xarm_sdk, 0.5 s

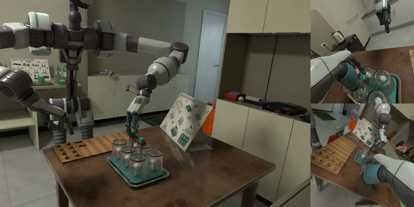R 567 -212 195, 0 -1 -100, -1 100 -1, 0, tips 44 96 117, 40 136 150, 7 50 80. L 592 140 177, 3 -5 -100, -72 69 -5, 4, tips 12 -42 153, 33 -77 155, 9 -55 87. Base. Camera 1494 -330 572, -81 53 -24, 53 85 7
right.set_servo_cartesian([567.3, -212.1, 194.6, -179.5, 0.3, -179.1])
right.set_gripper_position(0)
right.move_thumb(43.8, 95.8, 117.0)
right.move_index(40.3, 135.7, 149.9)
right.move_middle(7.2, 49.9, 79.7)
left.set_servo_cartesian([592.1, 139.6, 177.2, -176.9, -0.7, -133.6])
left.set_gripper_position(27)
left.move_thumb(11.7, -41.9, 152.9)
left.move_index(33.4, -76.8, 155.0)
left.move_middle(8.7, -55.3, 87.4)
base.move(0.0, 0.0, 0.0)

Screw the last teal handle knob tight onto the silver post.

right.set_servo_cartesian([567.7, -212.1, 194.6, -179.5, 0.2, -179.1])
right.move_thumb(43.9, 95.4, 117.3)
right.move_index(40.2, 135.7, 149.9)
right.move_middle(7.2, 49.9, 79.6)
left.set_servo_cartesian([592.7, 139.9, 176.5, -176.9, -0.7, -133.6])
left.set_gripper_position(0)
left.move_thumb(2.1, -43.7, 152.8)
left.move_index(41.3, -74.2, 154.8)
left.move_middle(8.7, -55.3, 86.7)
base.move(-0.1, 0.0, 0.0)
